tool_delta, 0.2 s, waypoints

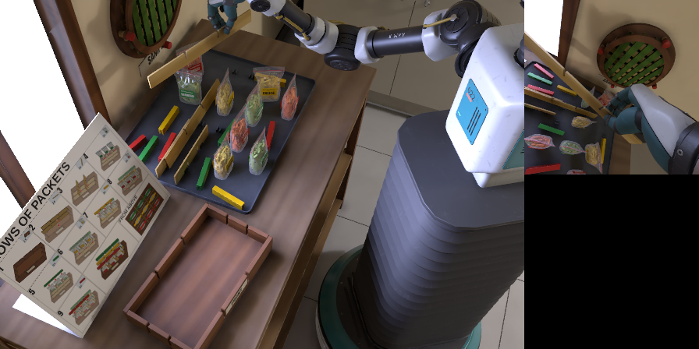R -88 933 1113, 3 100 -4, -84 5 54, 0, tips 17 43 123, 22 59 123, 5 55 120, -10 40 66, -22 39 60. Base. Camera 2044, 0 82 58, 100 0 0

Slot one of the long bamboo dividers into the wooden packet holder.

R501500500t501519491i499492497m500493496r500500500l501500499 B500500533
